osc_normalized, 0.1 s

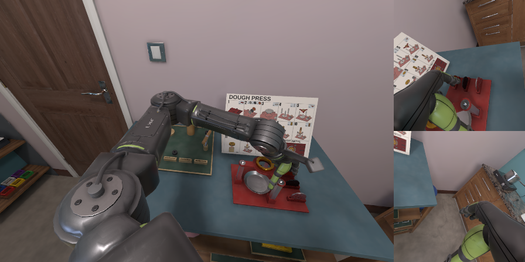R 423 -295 251, 0 0 -100, 100 0 0, 96, tips 15 -12 123, 21 106 124, 4 106 125, -13 107 122, -28 104 102. L 474 113 154, -2 -16 -99, -99 13 0, 96, tips 15 12 123, 23 -102 125, 6 -106 125, -9 -40 66, -21 -39 59. Base. Head 51 38. Camera 77 66 574, 50 61 -62, 77 -63 0

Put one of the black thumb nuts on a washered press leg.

[0.000, 0.000, 0.000, 0.000, 0.000, 0.000, -1.00, 0.000, 0.000, 0.000, 0.000, 0.000, 0.000, 0.000, 0.000, 0.000, 0.000, 0.000, 0.000, 0.000, 0.000, 0.000, -0.002, 0.007, 0.015, 0.000, 0.000, 0.000, -1.00, -0.003, -0.042, 0.003, 0.005, 0.030, 0.002, 0.000, 0.029, 0.000, 0.000, 0.000, 0.000, 0.000, 0.000, 0.000, 0.000, 0.000, 0.000, 0.000, 0.000]
